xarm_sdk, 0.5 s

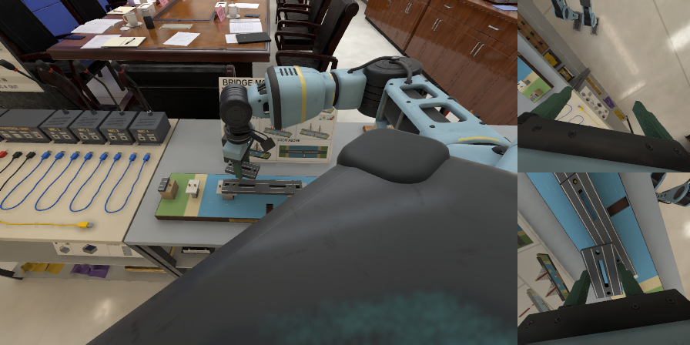R 461 -248 935, 0 -1 -100, -56 83 0, 49. L 358 303 1182, 0 0 -100, 0 100 0, 110. Base. Head -38 51. Camera 124 -47 1392, 50 -39 -78, -61 -79 0
right.set_servo_cartesian([460.8, -247.5, 935.5, -179.8, -0.4, -145.9])
right.set_gripper_position(378)
left.set_servo_cartesian([358.1, 303.4, 1181.8, 179.8, 0.1, -179.9])
left.set_gripper_position(850)
base.move(0.0, 0.0, 0.0)
head.move(-37.9, 51.1)

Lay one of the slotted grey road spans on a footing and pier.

right.set_servo_cartesian([505.4, -154.8, 917.1, -179.8, -0.2, -131.7])
right.set_gripper_position(301)
left.set_servo_cartesian([358.0, 303.5, 1181.3, 179.9, 0.0, -179.9])
